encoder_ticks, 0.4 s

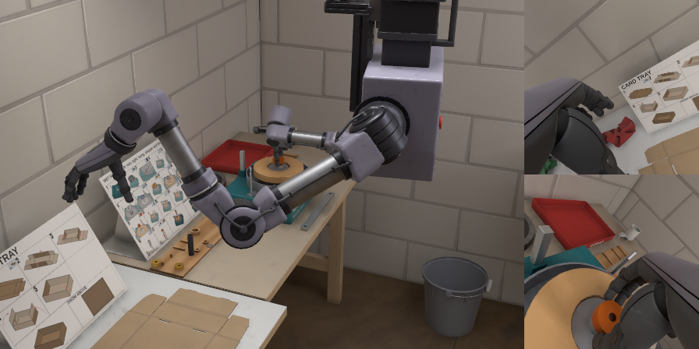R joints 8 34 82 -3 -83 78, 443 -609 172, -1 -1 -100, 17 -99 1, 43, tips 14 17 125, 23 74 125, 5 76 125, -12 43 55, -28 41 51. L joints 54 27 96 28 -112 3, 593 425 527, 0 0 -100, -100 0 0, 96, tips 15 12 123, 26 -105 124, 5 -106 125, -16 -106 122, -40 -102 103. Torso joints 663. Base. Camera -55 1637 1202, 22 -88 -43, -97 -23 -1
2139,2436,2979,2016,1107,2931,43,14,17,125,23,74,125,5,76,125,-12,43,55,-28,41,51,2658,2356,3145,2369,770,2085,96,15,12,123,26,-105,124,5,-106,125,-16,-106,122,-40,-102,103,663,0,0,2048

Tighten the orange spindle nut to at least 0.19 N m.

1952,2624,3079,2362,1463,2498,44,15,17,125,23,76,125,5,77,125,-12,40,64,-27,37,57,2658,2355,3145,2367,770,2084,96,15,12,123,26,-105,124,5,-106,125,-16,-106,122,-40,-102,103,663,0,0,2048
